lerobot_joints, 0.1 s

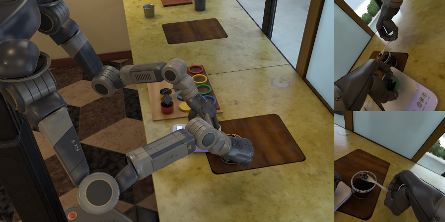R joints 52 54 -79 79 44 -49 33, 619 -226 77, 9 24 -97, 100 -5 8, 0, tips 18 35 106, 19 54 108, 5 34 96, -10 42 59, -22 40 53. L joints -17 34 -15 75 13 -71 -7, 544 -66 66, 0 0 -100, -77 63 0, 45, tips 16 -11 124, 24 -71 125, 6 -71 125, -10 -40 61, -21 -40 55. Torso joints 703. Base. Camera 332 -929 887, 8 77 -63, 99 -14 -5
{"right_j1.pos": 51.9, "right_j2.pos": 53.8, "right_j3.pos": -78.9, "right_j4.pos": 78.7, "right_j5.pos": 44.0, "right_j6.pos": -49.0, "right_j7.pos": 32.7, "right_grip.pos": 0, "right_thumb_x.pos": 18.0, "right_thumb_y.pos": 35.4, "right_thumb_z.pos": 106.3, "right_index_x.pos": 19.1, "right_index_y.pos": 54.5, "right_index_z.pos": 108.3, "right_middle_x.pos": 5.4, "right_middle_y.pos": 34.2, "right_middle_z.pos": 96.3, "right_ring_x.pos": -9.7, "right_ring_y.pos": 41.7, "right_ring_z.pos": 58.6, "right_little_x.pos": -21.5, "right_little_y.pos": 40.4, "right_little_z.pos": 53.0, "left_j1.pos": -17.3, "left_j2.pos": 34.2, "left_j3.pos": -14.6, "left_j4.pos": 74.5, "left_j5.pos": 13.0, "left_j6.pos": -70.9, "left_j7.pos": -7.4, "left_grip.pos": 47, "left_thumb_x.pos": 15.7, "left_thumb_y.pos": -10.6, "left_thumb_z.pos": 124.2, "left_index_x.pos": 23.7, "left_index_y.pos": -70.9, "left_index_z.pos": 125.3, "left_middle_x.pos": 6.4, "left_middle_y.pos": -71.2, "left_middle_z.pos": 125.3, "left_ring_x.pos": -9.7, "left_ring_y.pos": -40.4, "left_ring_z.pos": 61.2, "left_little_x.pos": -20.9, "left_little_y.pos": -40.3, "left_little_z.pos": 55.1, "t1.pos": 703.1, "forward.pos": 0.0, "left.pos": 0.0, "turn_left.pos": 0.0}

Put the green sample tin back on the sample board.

{"right_j1.pos": 52.0, "right_j2.pos": 53.8, "right_j3.pos": -78.9, "right_j4.pos": 78.8, "right_j5.pos": 43.9, "right_j6.pos": -49.1, "right_j7.pos": 32.8, "right_grip.pos": 0, "right_thumb_x.pos": 18.4, "right_thumb_y.pos": 39.7, "right_thumb_z.pos": 103.8, "right_index_x.pos": 19.9, "right_index_y.pos": 50.9, "right_index_z.pos": 106.4, "right_middle_x.pos": 5.3, "right_middle_y.pos": 34.2, "right_middle_z.pos": 96.5, "right_ring_x.pos": -9.8, "right_ring_y.pos": 41.9, "right_ring_z.pos": 58.7, "right_little_x.pos": -21.3, "right_little_y.pos": 40.4, "right_little_z.pos": 53.0, "left_j1.pos": -14.6, "left_j2.pos": 32.8, "left_j3.pos": -13.9, "left_j4.pos": 80.6, "left_j5.pos": 14.1, "left_j6.pos": -75.9, "left_j7.pos": -9.5, "left_grip.pos": 32, "left_thumb_x.pos": 16.1, "left_thumb_y.pos": -22.9, "left_thumb_z.pos": 122.7, "left_index_x.pos": 22.8, "left_index_y.pos": -64.3, "left_index_z.pos": 124.2, "left_middle_x.pos": 6.3, "left_middle_y.pos": -63.5, "left_middle_z.pos": 123.0, "left_ring_x.pos": -9.7, "left_ring_y.pos": -40.2, "left_ring_z.pos": 60.0, "left_little_x.pos": -20.4, "left_little_y.pos": -40.4, "left_little_z.pos": 54.7, "t1.pos": 703.1, "forward.pos": -0.1, "left.pos": 0.2, "turn_left.pos": 0.0}
